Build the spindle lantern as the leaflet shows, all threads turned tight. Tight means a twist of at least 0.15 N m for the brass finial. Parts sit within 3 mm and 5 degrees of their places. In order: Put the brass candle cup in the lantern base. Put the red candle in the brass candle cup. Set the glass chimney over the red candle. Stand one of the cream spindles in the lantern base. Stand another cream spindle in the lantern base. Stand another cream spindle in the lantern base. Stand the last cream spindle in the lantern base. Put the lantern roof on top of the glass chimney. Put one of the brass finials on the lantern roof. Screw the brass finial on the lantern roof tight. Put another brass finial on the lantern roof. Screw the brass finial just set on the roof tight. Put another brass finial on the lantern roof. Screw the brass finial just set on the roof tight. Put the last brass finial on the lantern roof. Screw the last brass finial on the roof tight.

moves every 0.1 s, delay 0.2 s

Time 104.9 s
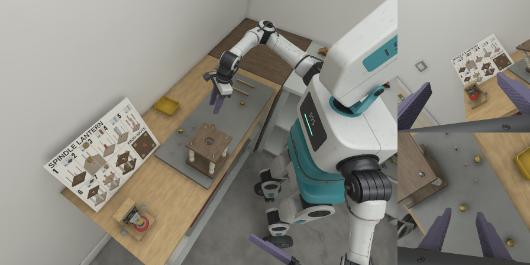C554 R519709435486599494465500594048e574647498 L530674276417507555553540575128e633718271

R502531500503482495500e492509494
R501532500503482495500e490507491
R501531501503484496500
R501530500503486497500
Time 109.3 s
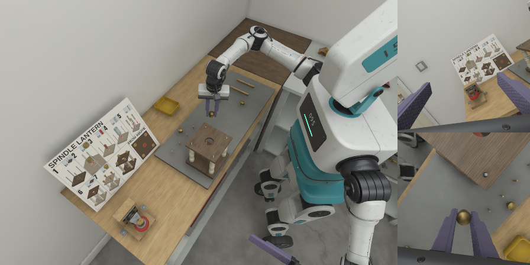C554 R515708427500600500400500498025e562645484 L530674276417507555553540575128e633718271

R493479486500481500500
R493478486500481501500
R493478485500481501500
R493479485500481500500
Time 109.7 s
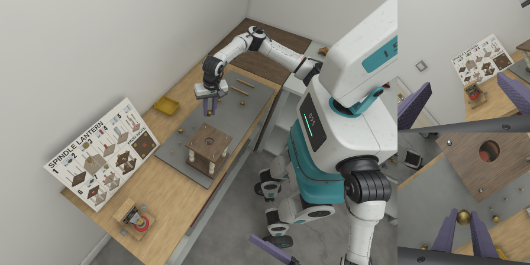C554 R512698420500600500405500469025e558641478 L530674276417507555553540575128e633718271

R493479485500482500500e494487482
R493480486500482500500
R494482487500481500500
R495490489500481501500
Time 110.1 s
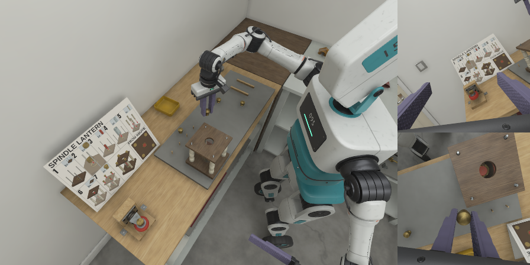C554 R509689414500600500417500444025e555636470 L530673276417507555553540575128e633718271

R497502493500482501500
R498515496500484500500
R499525499500488500500
R500527500500493500500
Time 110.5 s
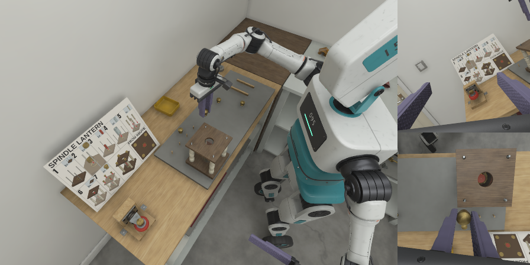C554 R507687410500600500437500423025e554637466 L530674276417507555553540575128e633718271

R500522500500497500500
R500514500
hold
hold
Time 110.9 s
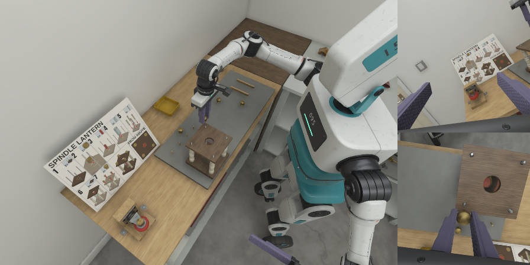C554 R507697410500600500444500417025e553642468 L530674276417507555553540575128e633718271

hold
hold
R502501498
R504503497
R505505497
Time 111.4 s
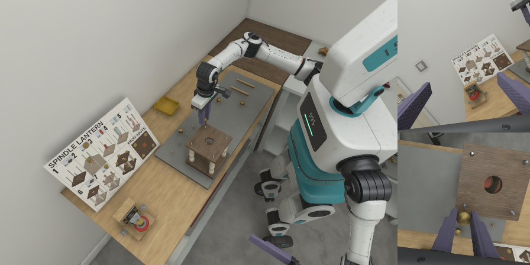C554 R507698410500600500444500417025e553642468 L530674276417507555553540575128e633718271

R505507498
R503508499
R501507500
R500507500
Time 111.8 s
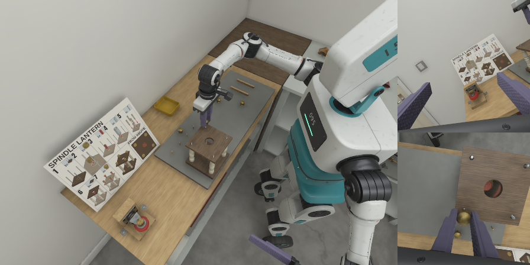C554 R509701408500600500444500417025e553643469 L530674276417507555553540575128e633718271

R500507500
R500506500
R500504500
R500502500
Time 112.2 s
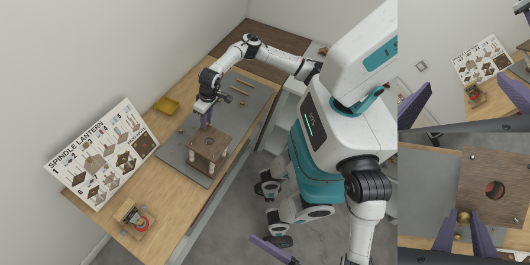C554 R509704408500600500444500417025e553645469 L530674276417507555553540575128e633718271

hold
hold
R500501500500522500500
R500501500500544500500
R500501500500551500500
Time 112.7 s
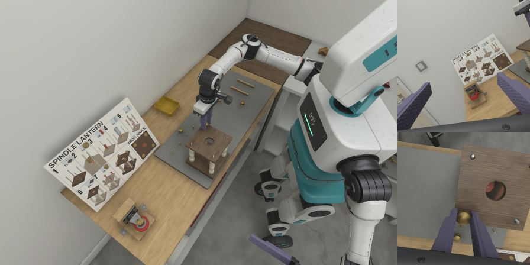C554 R509704408500600500440500420025e553645469 L530674276417507555553540575128e633718271

R500501499500552500500e501493499
R500501499500552500500
R500501499500552500500
R500501500500552500500
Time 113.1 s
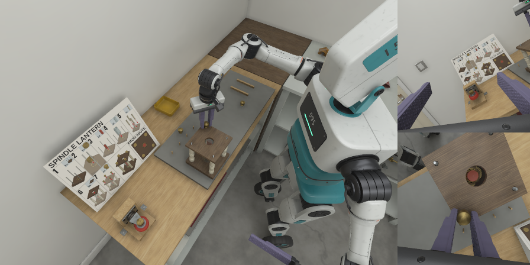C554 R509704408500600500401500485025e553642469 L530674276417507555553540575128e633718271

R500501500500552500500
R500501499500552500500
R500501499500552500500
R500501499500552500500
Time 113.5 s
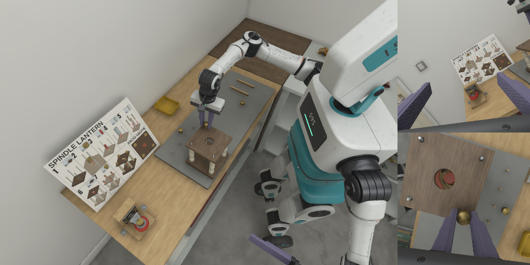C554 R509704408500600500420500560025e554641469 L530674276417507555553540575128e633718271

R500501500500553500500e501493499
R500501500500553500500
R500501500500552500500
R500501500500552500500
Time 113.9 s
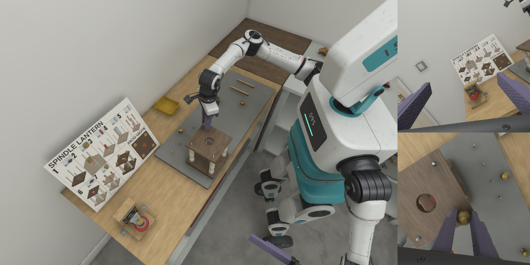C554 R509704408500600500488500599025e554639469 L530674276417507555553540575128e633718271

R500501500500552500500
R500501500500552500500
R500501500500552500500e501493497
R500501500500552500500
